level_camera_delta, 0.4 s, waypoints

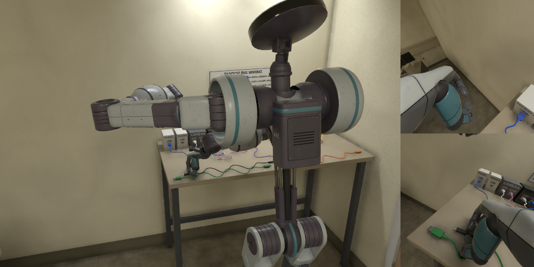R -71 815 1518, -24 97 -10, -33 1 94, 7, tips 25 38 133, 27 77 134, 9 54 91. L -262 599 1659, 1 97 26, 100 1 -5, 4, tips 24 -41 133, 27 -76 136, 8 -54 93. Base. Camera 817, -1 36 93, 100 2 0

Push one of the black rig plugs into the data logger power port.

R501506499500500500502t499499501i499502501m500500502 L501500500500500500501t500501500i500500500m500500500 B500500500
